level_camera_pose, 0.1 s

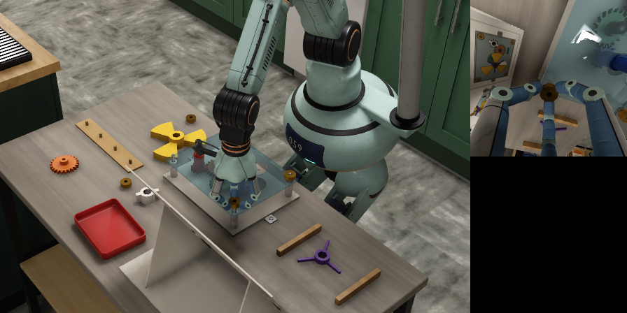R 19 1038 1137, 1 100 1, 84 -1 54, 22, tips 0 -19 145, 17 9 145, -16 10 145. Base. Camera 1115, 1 63 78, 100 -2 0
R505759534501600501584499554022t500500500i500500500m500500500 B500500500

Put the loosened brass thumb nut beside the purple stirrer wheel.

R505759535501600501584499554007t500504499i491496496m506499498
